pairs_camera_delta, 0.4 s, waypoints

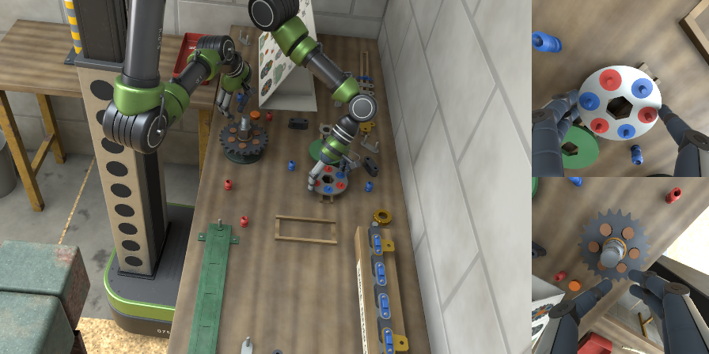R -88 -189 1474, -8 69 72, -75 43 -50, 22, tips 0 -20 145, 12 19 147, -12 19 147. L 174 4 1454, -8 69 72, -81 38 -45, 104, tips 0 60 146, 12 -61 147, -12 -61 147. Base. Camera 1894, 8 -69 -72

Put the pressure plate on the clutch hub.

R: position x=+0 y=+28 z=-69 rotation rx=-2.3 ry=+18.5 rz=+19.1 grip=-1 thumb thumb_x=+0 thumb_y=+0 thumb_z=+0 index index_x=+0 index_y=+0 index_z=+0 middle middle_x=+0 middle_y=+0 middle_z=+0 | L: position x=-54 y=-71 z=-30 rotation rx=+1.3 ry=-10.4 rz=-10.8 grip=-14 thumb thumb_x=+0 thumb_y=-31 thumb_z=+0 index index_x=+0 index_y=+26 index_z=+1 middle middle_x=+0 middle_y=+26 middle_z=+1 | base forward=+0 left=+0 turn_left=+0.0
